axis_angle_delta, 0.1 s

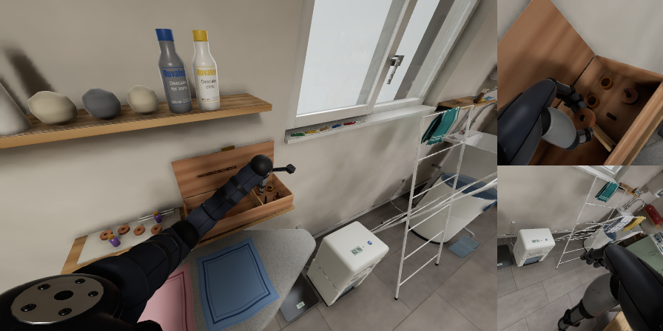R 335 -511 1442, 0 0 -100, 100 0 0, 96, tips 15 -12 123, 21 106 124, 4 106 125, -13 107 122, -28 104 102. L 639 227 1094, 3 2 -100, -89 -45 -3, 30, tips 16 -24 125, 23 -70 125, 6 -69 125, -10 -43 56, -22 -42 51. Base. Head 26 34. Camera 130 38 1581, 74 36 -56, 44 -90 0

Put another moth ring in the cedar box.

right position: 0.0 0.0 0.0
left position: 2.6 -2.2 -0.2; rotation: -0.19 -0.25 -0.95 1.8; gripper: 1.6; thumb: 0.1 -1.5 -0.3; index: -0.1 0.8 -0.2; middle: 0.0 0.5 -0.1; ring: 0.0 0.1 0.0; little: 0.0 0.0 0.0
head: -0.1 0.1
